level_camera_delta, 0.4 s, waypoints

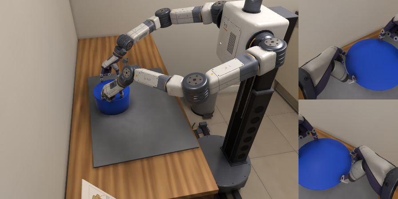R -229 806 1139, 5 96 -27, -98 0 -18, 54, tips 15 0 124, 15 94 125, 6 44 74, -10 41 66, -21 39 59. L -199 806 980, -5 96 27, 98 -1 19, 54, tips 15 0 125, 15 -95 125, 6 -44 74, -10 -40 66, -21 -39 60. Base. Camera 935, -1 64 77, 100 1 0

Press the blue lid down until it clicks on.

R497492519500500502501t500500500i500500500m500500500r500500499l501500500 L503494481499500502502t500501499i500501500m500500500r500500500l500499500 B500500500
